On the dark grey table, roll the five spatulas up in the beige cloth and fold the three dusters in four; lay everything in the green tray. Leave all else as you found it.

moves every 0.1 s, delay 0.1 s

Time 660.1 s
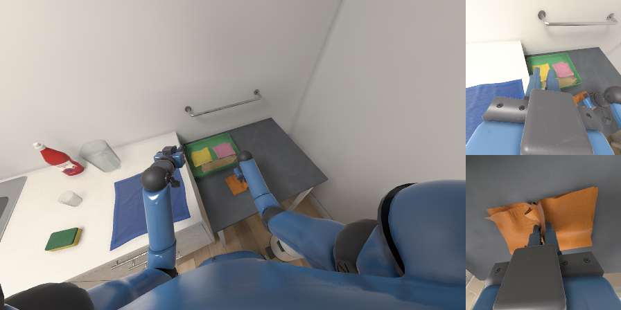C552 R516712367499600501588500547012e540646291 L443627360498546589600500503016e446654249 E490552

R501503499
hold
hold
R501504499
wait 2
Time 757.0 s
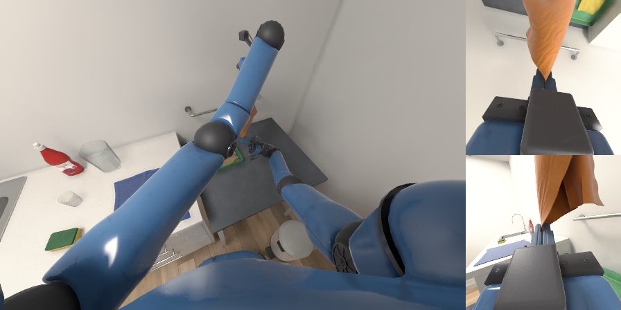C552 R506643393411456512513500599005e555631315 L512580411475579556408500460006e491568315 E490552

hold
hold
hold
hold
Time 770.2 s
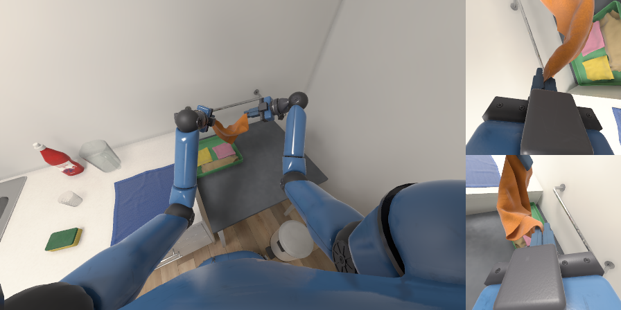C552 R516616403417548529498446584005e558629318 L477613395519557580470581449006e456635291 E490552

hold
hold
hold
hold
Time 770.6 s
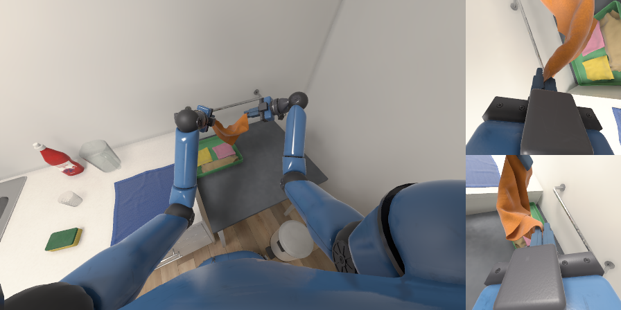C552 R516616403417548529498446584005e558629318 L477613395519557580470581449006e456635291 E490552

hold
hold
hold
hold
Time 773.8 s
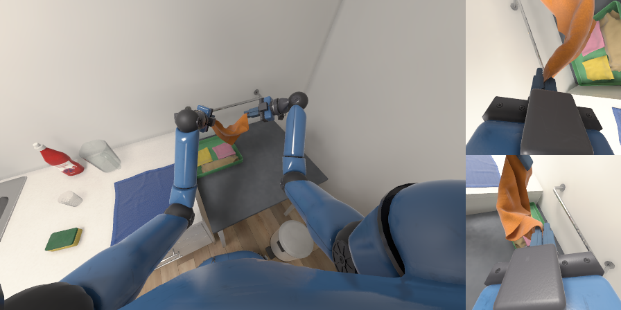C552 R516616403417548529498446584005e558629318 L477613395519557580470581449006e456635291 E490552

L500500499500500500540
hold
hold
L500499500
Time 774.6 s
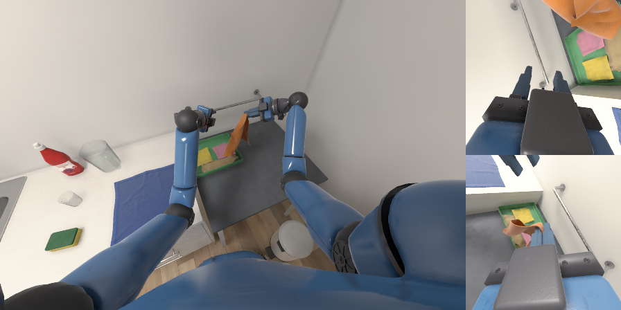C552 R516616403417548529498446584005e558629318 L477613395519557580470581449046e456635291 E490552

hold
hold
R500499500501500499500 L500500499500499498500
R499497501502500497500 L499502496499499496500
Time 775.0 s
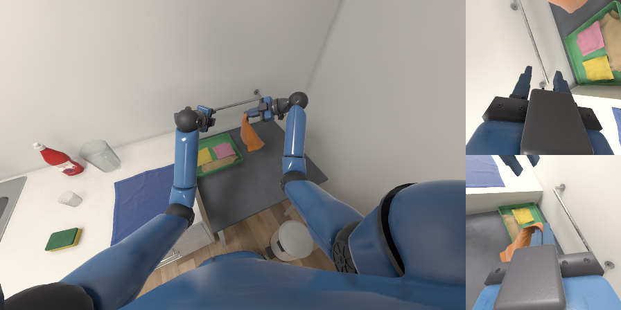C552 R516616403417549529498446584005e558629318 L477613395519557580470581449046e456635291 E490552

R499495501503500495500 L498504493497499493500
R499493502503501492500 L498506490496499489500
R498492503504502490500 L498507488496499486500
R498491504505502490500 L498508487495499485500
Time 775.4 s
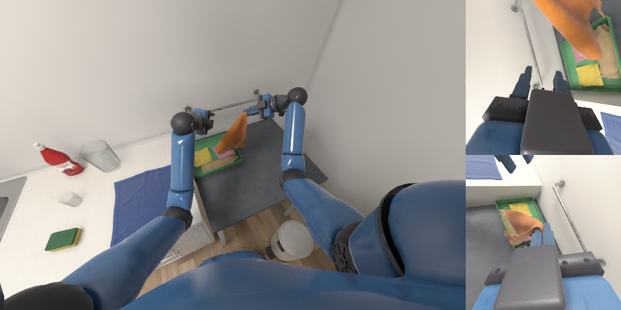C552 R516614404423555532493443582005e557628319 L476616391525558578482581445046e454637289 E490552

R499491504505501490500 L498507487495499485500
R499491504505501490500 L498507487495499485500
R499492504504502491500 L500508489496498485500
R500494503503502492500 L503511493496498486500
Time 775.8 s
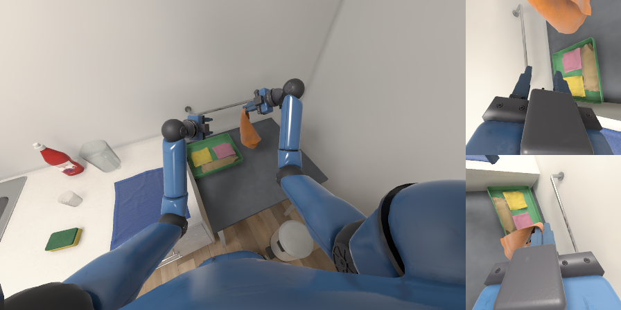C552 R515610406433563538486438577005e554625322 L476619386537556574502579439046e450640285 E490552

R500496502503501494500 L505512496495499486500
R500496501503500495500 L506513498495499485500
R500496501502500495500 L506514498495499485500
R500496501502501495500 L506513497495499486500
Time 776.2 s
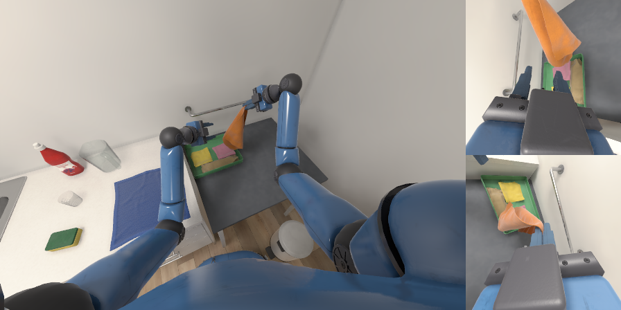C552 R515608407439568542481437575005e552623323 L478625384547552571521572433046e448643280 E490552

R499496502502501495500 L505512497496498486500
R499496502502501495500 L505513497496498486500
R500496501502501495500 L505513498496499485500
R500496501503501495500 L505513498495499485500
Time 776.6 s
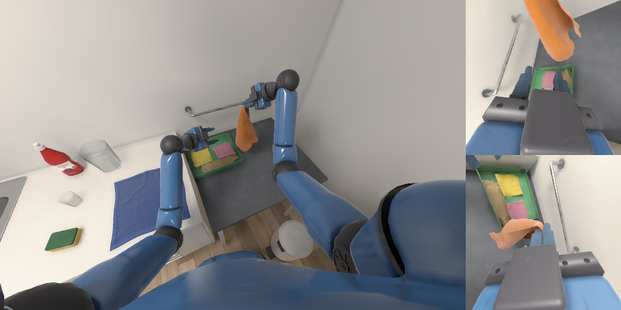C552 R515607407445571545477436573005e550622325 L480631383557545569537561430046e446646275 E490552

R500496502503501495500 L506512497495498486500
R500496502502501495500 L506512497495498486500
R500496501502501495500 L505512498496499485500
R500496501502500495500 L505512498496499485500
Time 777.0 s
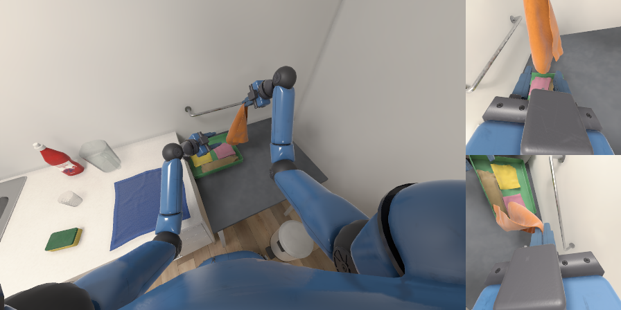C552 R515605408452573548473435571005e547620325 L483636382564537567551545427046e446648270 E490552

R500496502502500495500 L505512497495499486500
R500496502503501495500 L505512498495498486500
R500496501503501495500 L505513498496498485500
R500496501502501495500 L505512497496499485500
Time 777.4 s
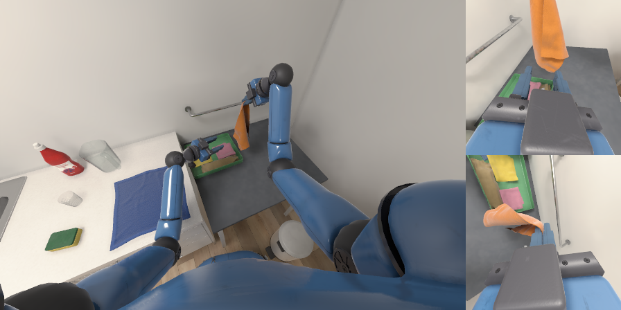C552 R515603409458575551469435569005e545619326 L485642381570527566561527425046e445649266 E490552

R500495502502501494500 L504512498495499486500
R500496502502501494500 L504512498495498486500
R500496501502501495500 L504511498496499487500
R500497501502500497500 L503508498497499490500
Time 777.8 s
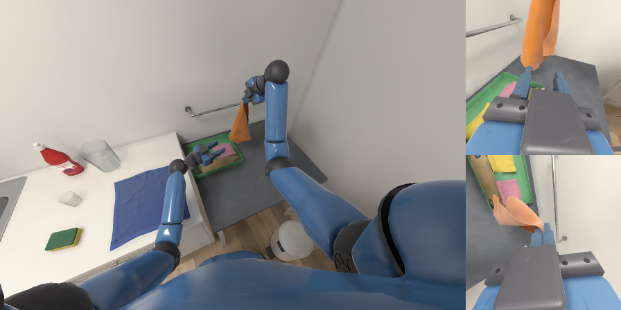C552 R515602410465577554464436568005e543618327 L487647380573515567566507426046e445651263 E490552

R500498501502500498500 L502505499498499493500
R500498500 L502503499
L501500500500500499500
hold
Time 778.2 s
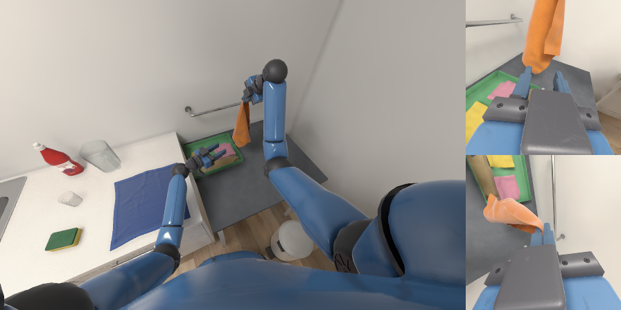C552 R515601410467576556462435566005e542618327 L488650380574511567567500426046e445651261 E490552

hold
hold
hold
L500499499
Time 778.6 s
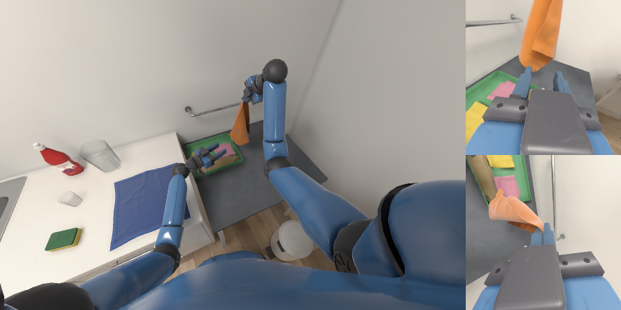C552 R515601410467576556462435566005e542618327 L488649380574510567567500426046e445651261 E490552

hold
hold
hold
hold
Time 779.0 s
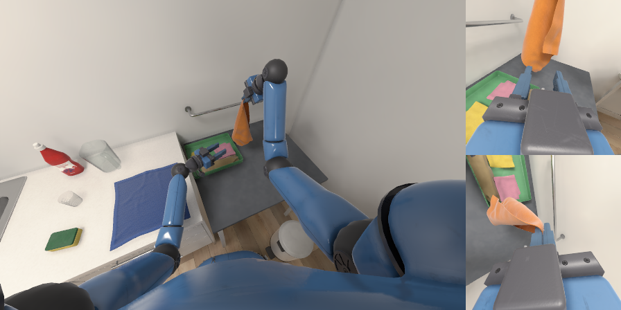C552 R515601410467576556462435566005e542618327 L488649380574510567567500426046e445651261 E490552

hold
hold
hold
hold
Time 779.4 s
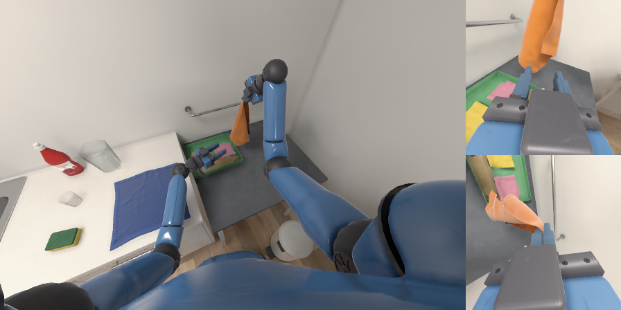C552 R515601410467576556462435566005e542618327 L488649380574510567567500426046e445651261 E490552

hold
hold
hold
hold
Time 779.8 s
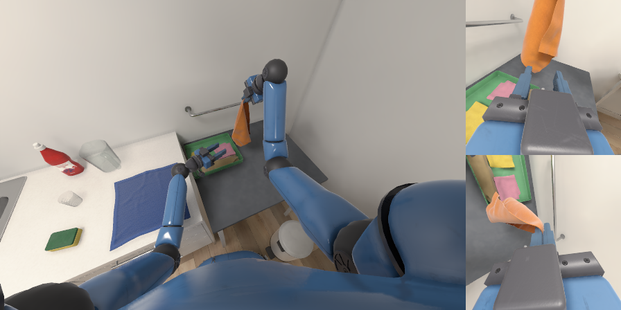C552 R515601410467576556462435566005e542618327 L488649380574510567567500426046e445651261 E490552

hold
hold
hold
hold
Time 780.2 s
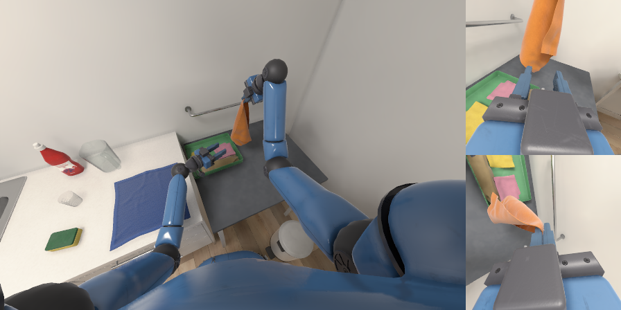C552 R515601410467576556462435566005e542618327 L488649380574510567567500426046e445651261 E490552

hold
hold
hold
hold
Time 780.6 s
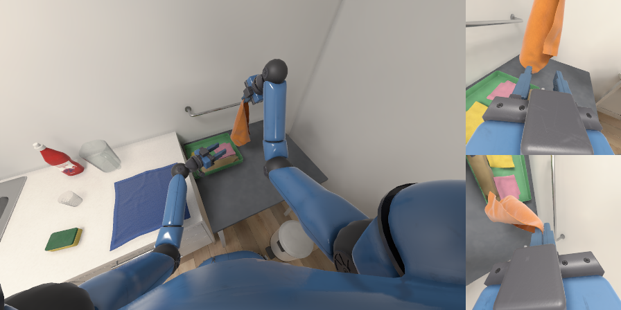C552 R515601410467576556462435566005e542618327 L488649380574510567567500426046e445651261 E490552

hold
hold
hold
hold
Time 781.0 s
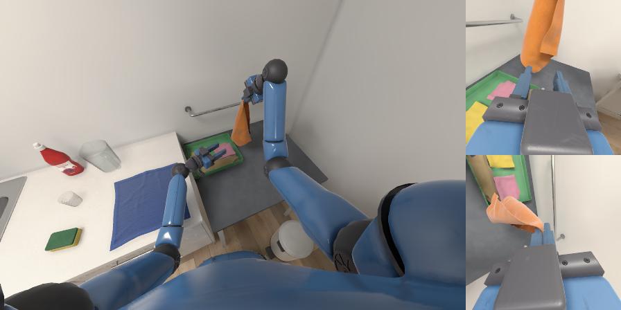C552 R515601410467576556462435566005e542618327 L488649380574510567567500426046e445651261 E490552

hold
hold
hold
hold
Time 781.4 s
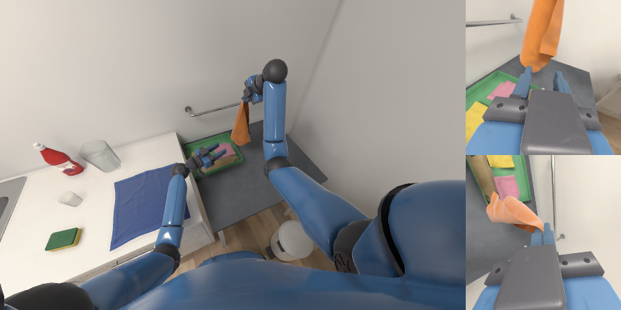C552 R515601410467576556463435566005e542618327 L488649380574510567567500426046e445651261 E490552

hold
hold
hold
hold
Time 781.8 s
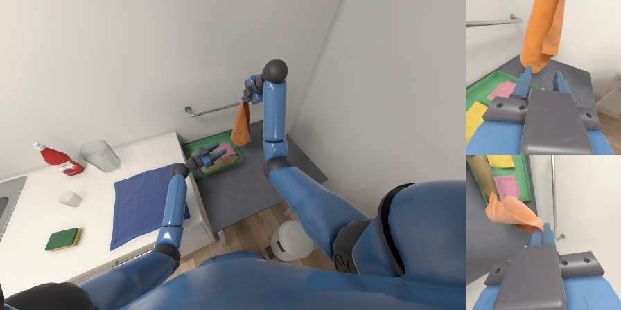C552 R515601410467576556462435566005e542618327 L488649380574510567567500426046e445651261 E490552

hold
hold
hold
hold
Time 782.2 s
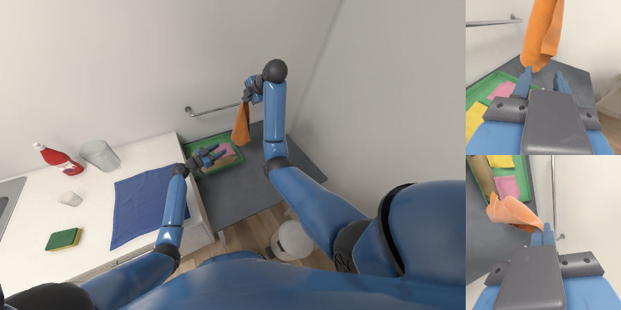C552 R515601410467576556462435566005e542618327 L488649380574510567567500426046e445651261 E490552

hold
hold
hold
hold
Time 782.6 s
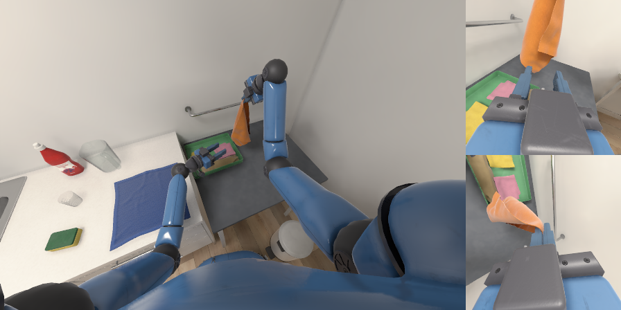C552 R515601410467576556462435566005e542618327 L488649380574510567567500426046e445651261 E490552

hold
hold
hold
hold
